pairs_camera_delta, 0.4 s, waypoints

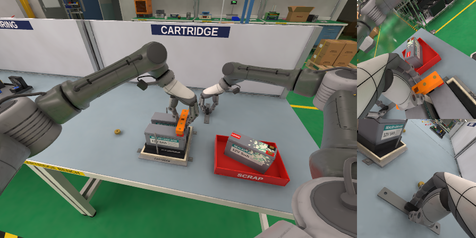R 153 -48 789, 0 78 63, -98 -11 14, 12, tips 16 34 134, 25 63 136, 7 62 136, -11 64 131. L 16 3 547, 0 77 64, -97 -16 19, 21, tips 15 -31 134, 25 -68 135, 7 -68 136, -11 -68 131. Base. Head -24 39. Camera 484, 0 -77 -63

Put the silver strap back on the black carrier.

R: position x=+0 y=-4 z=-3 grip=-12 thumb thumb_x=+3 thumb_y=+26 thumb_z=-10 index index_x=-2 index_y=-13 index_z=-6 middle middle_x=-1 middle_y=-7 middle_z=-4 ring ring_x=+0 ring_y=-8 ring_z=-1 | L: position x=+0 y=+0 z=+0 grip=-15 thumb thumb_x=-3 thumb_y=-25 thumb_z=-9 index index_x=-1 index_y=+14 index_z=-5 middle middle_x=+0 middle_y=+6 middle_z=-2 ring ring_x=+0 ring_y=+3 ring_z=-1 | base forward=+0 left=+0 turn_left=+0.0 | head pan=+0.1 tilt=+0.0
